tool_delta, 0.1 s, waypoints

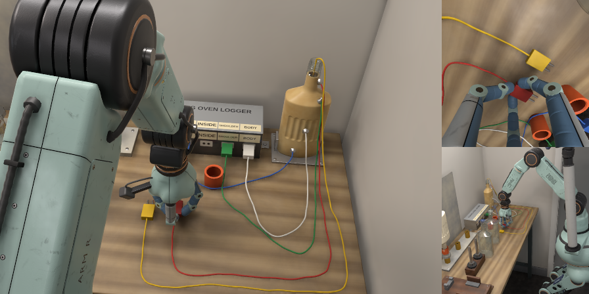R -69 749 553, 0 100 3, 7 -3 100, 15, tips 0 -11 143, 17 4 144, -18 4 144. Base. Camera 776, 2 71 71, 100 -3 0

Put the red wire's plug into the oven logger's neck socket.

R510531458500500500485t500514490i472490482m529488482 B500500500
